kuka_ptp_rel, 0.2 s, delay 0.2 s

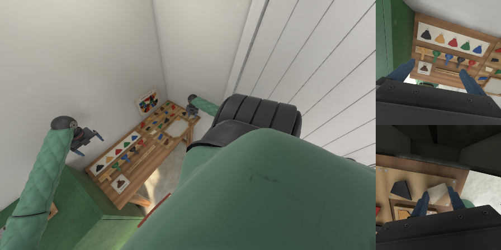R joints -10 43 10 83 44 -81 57, 517 -749 23, 0 0 -100, -93 -36 0, 47. L joints 44 15 -54 92 44 -106 55, 763 -35 262, 0 0 -100, 0 -100 0, 110. Torso joints 945. Base. Camera 104 -68 930, 34 -50 -80, -83 -57 0

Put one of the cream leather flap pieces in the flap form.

R: PTP_REL {A1 -0.42, A2 0.24, A3 0.45, A4 0.87, A5 0.23, A6 -0.56, A7 0.29}
R: GRIP(45.4)
